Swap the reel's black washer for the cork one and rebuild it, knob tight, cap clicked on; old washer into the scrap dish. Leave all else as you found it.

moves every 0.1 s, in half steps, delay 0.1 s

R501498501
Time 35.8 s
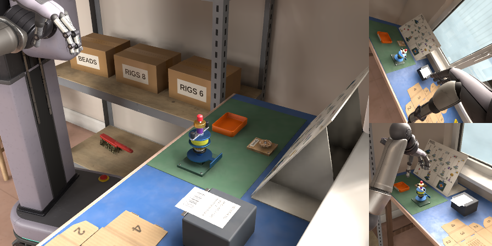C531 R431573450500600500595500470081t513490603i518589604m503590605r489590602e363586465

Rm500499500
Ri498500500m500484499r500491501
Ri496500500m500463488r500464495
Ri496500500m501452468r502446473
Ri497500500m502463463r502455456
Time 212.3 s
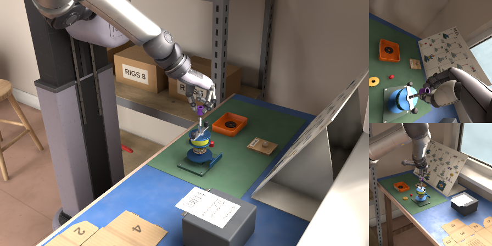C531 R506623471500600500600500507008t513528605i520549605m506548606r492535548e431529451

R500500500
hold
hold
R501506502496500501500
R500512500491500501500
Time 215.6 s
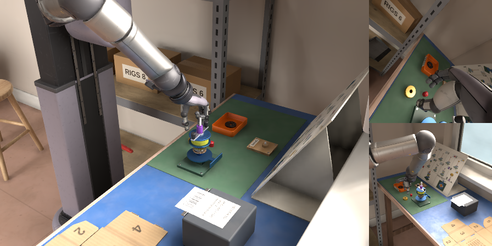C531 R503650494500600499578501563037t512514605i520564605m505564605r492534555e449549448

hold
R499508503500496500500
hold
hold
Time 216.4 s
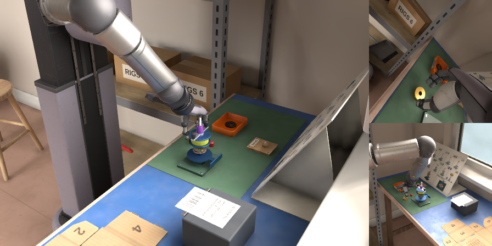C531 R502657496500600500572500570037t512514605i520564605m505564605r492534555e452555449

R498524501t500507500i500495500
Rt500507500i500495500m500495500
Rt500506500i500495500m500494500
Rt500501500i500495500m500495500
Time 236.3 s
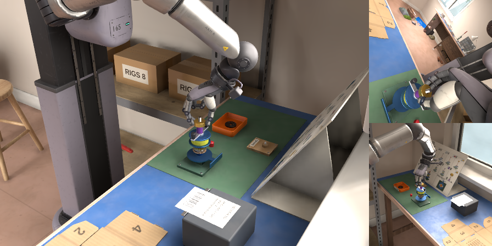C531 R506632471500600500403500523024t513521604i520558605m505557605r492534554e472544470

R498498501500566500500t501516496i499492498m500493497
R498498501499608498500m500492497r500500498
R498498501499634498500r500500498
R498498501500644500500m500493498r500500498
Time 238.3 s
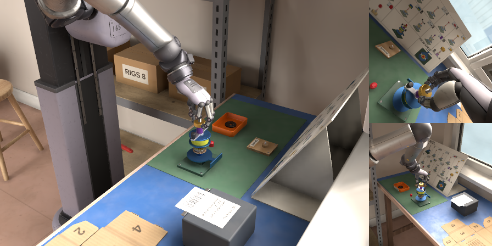C531 R506633471500600501568501427023t513521604i520556605m505556605r491536546e446537452

R499498503497648499500
R499498503497606499500t501509498i499497499m500497499
R501498502499518498500t500501500i500499500m500499500
R501498502500434500500t500498500i500501500m500501500e465488481
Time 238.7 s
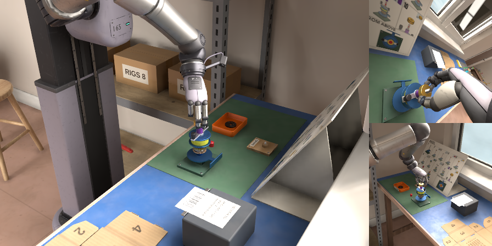C531 R506633471500600500504500400023t513521604i520557605m505556605r491536546e459541458

R499498503500382500500t500497500i500503500m500503500
R499500503500360500500t500497500i500504500m500504500
R498498504498352501500t499495500i500507500m500506500r500499502
R498498504498350501500i500505500m500505500r500499504
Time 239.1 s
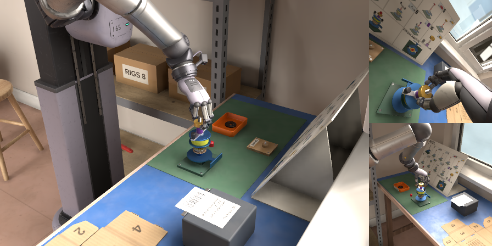C531 R506633471500600500560500420031t513517605i520560605m505560605r491536546e452538454

R496498505498350501500t499498500e416482473
R496498505500352500500r501499505
R498498504500352500500t500501500r501499505
R499498503500350500500
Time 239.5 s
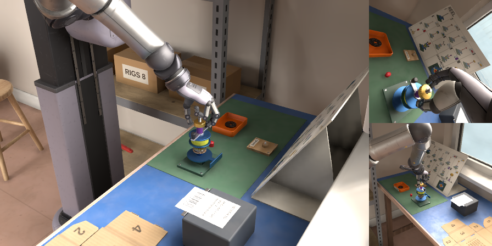C531 R506633471500600500600500491038t513514605i520564605m505564605r491534552e438535450

R498498504500350500500r500500503
R497498502501350502500
R494500502501352502500r500500501
R494500502499352503500e573536518
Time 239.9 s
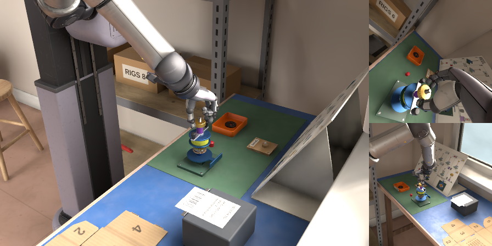C531 R507632471501600499573500569037t513515605i520564605m505564605r492534555e442532453

R494498502499352503500
R498498504499352503500
R498498504501352504500
R497498502501352504500
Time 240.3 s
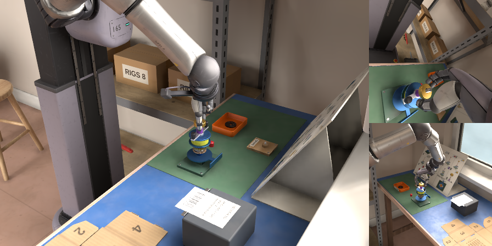C531 R506633471501600499497501600037t513515605i520564605m505564605r492534555e454538456

R499498503499352503500e578532556
R499498503499354503500t500506500i500495500m500495500
R499496503499354503500
R499496503499374503500i500495500m500495500
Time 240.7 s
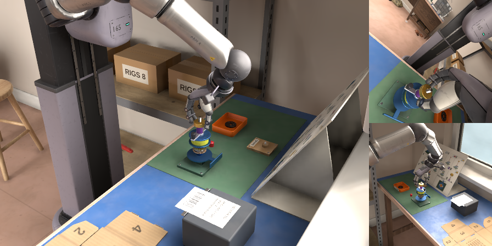C531 R506633471501600499424501565032t513517605i520562605m505562605r492534555e467544464

R499498503501416502500t500505500i500495500m500495500
R499498503t500505500i500495500m500495500
Rt499500500i500494500m501500500
Rt500506498i499497499m500498499
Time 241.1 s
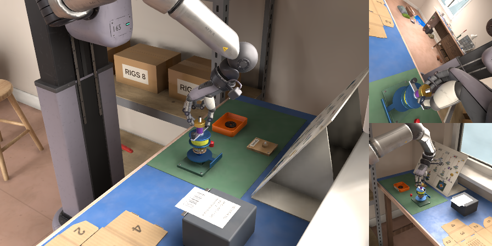C531 R506632471500600500403500524025t513520605i521557606m505558606r492534555e472544470

Rt500512496i499496498m500495497r500500498
R501500502500506500500t500513497m500494498
R499498503500542500500i499495499r500500497
R498498501499588498500
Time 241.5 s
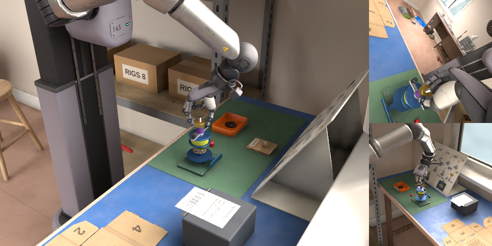C531 R506633471500600500403500526023t513521604i520557605m505558605r492534554e472544470

R498498501499624498500r500500498
R498498501500640500500t501512497r500500498
R499498503500646500500
R499498503502648499500t503512497r500500498
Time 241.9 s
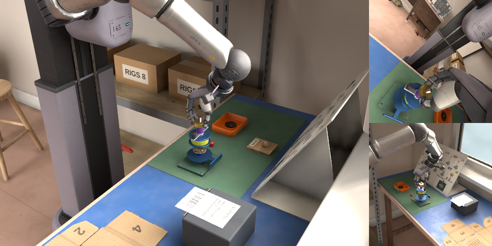C531 R506633471501600499439501579023t512521604i520557605m506558605r492534551e467544464

R499498503502648499500t503513497m499494498r500500498
R499498503502648499500r500500498
R501498502503648501500i499494499r500501498
R501498502502650499500i499494498m500494498
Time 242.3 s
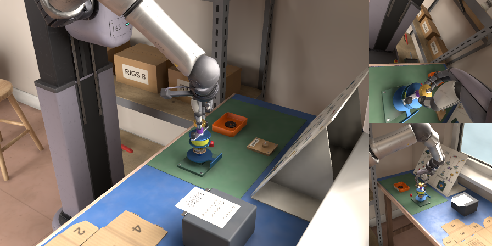C531 R506633471500600499518501598023t513521605i520557605m505557605r492534549e454539455

R501498502502650499500t502515496i499493498m500493498
R501498502500648500500t502516496r500501499
R501498502500648500500t502516495
R501498502500648500500e468504486
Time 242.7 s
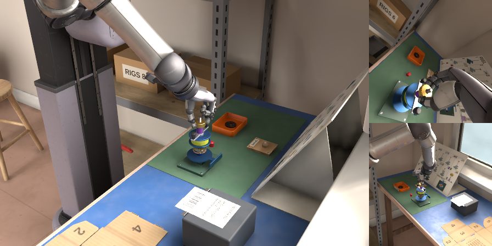C531 R506633471500600500585500552023t513521605i520556605m505556605r492536548e441533452

R501498502500648500500
R500498500498648501500
R500498500498648501500
R500498500497648499500e576524523
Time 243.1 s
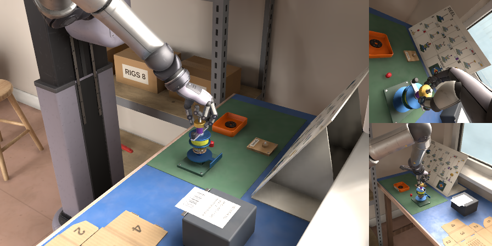C531 R506633471500600501596501471022t512521604i520556605m505556605r492536547e439534450

R500498500497648499500
R500498500497648499500
R501498502497648499500
R499498503497638499500t502513497i499495499m500496498
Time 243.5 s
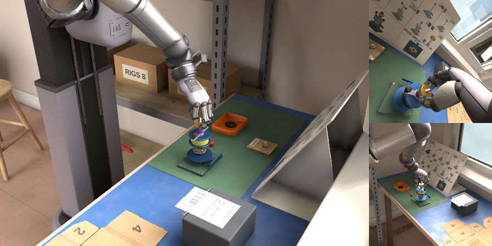C531 R506633471500600501543501410023t513521604i520556605m505556605r492536547e452537455

R499498503497564499500t501505499i500498499m500498499
R499498503500474500500t500499500i500501500m500501500e487496492
R501498502500402500500t500498500i500502500m500502500
R499498503500368500500t500497500i500503500m500503500
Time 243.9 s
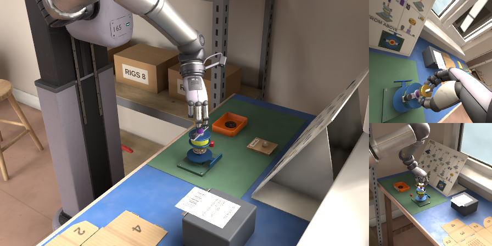C531 R506633471500600500516500401025t513519605i521557605m505557605r492536547e459540459

R499498503498356501500t499497500i500504500m500504500
R498498504498352501500t499496500i500506500m500505500r500499503e402482456
R498498504500350500500r500498505
R498498504500350500500t500498500r500498506
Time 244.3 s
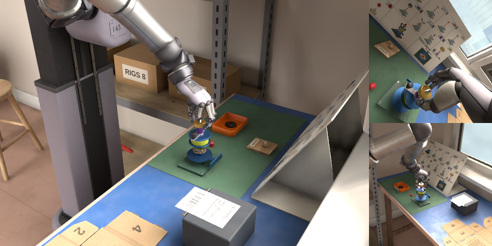C531 R506633471500600500582500442034t513515605i521562605m505562605r492535549e446536452

R498498504499350498500i499501500m501501500r500499505
R498498504499350498500
R498498504500350500500r500500502
R497498502499352503500t500501500m500501500
